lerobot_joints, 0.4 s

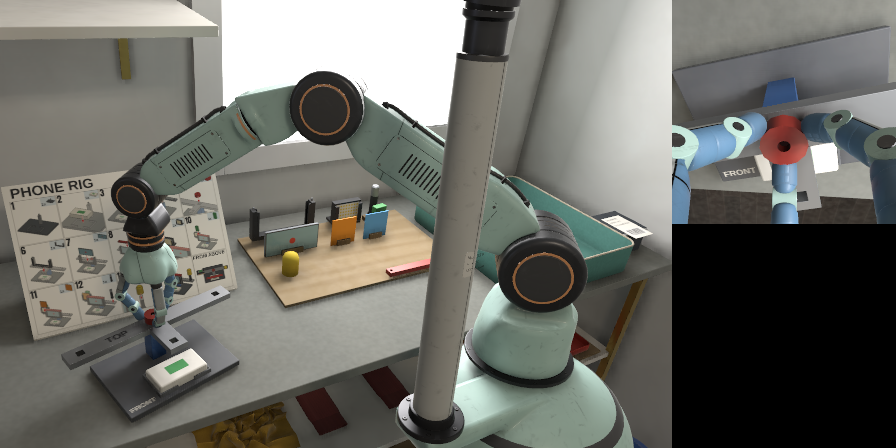R joints -50 51 73 -5 52 169, 385 480 109, 0 0 -100, -42 -91 0, 27, tips 0 -22 146, 18 11 146, -19 11 146. Torso joints 308. Base. Camera -467 620 772, 75 -45 -48, -47 -88 8
{"j1.pos": -50.5, "j2.pos": 51.3, "j3.pos": 73.3, "j4.pos": -5.1, "j5.pos": 52.1, "j6.pos": 168.5, "grip.pos": 19, "thumb_x.pos": 0.0, "thumb_y.pos": -21.8, "thumb_z.pos": 146.2, "index_x.pos": 17.9, "index_y.pos": 11.2, "index_z.pos": 146.2, "middle_x.pos": -18.5, "middle_y.pos": 11.2, "middle_z.pos": 146.1, "t1.pos": 308.4, "forward.pos": 0.0, "left.pos": 0.0, "turn_left.pos": 0.0}

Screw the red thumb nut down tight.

{"j1.pos": -50.5, "j2.pos": 51.2, "j3.pos": 73.3, "j4.pos": -5.1, "j5.pos": 52.1, "j6.pos": 168.5, "grip.pos": 26, "thumb_x.pos": 0.0, "thumb_y.pos": -25.8, "thumb_z.pos": 146.1, "index_x.pos": 23.0, "index_y.pos": 13.9, "index_z.pos": 146.2, "middle_x.pos": -22.5, "middle_y.pos": 13.2, "middle_z.pos": 146.1, "t1.pos": 308.4, "forward.pos": -0.2, "left.pos": 0.0, "turn_left.pos": 0.0}
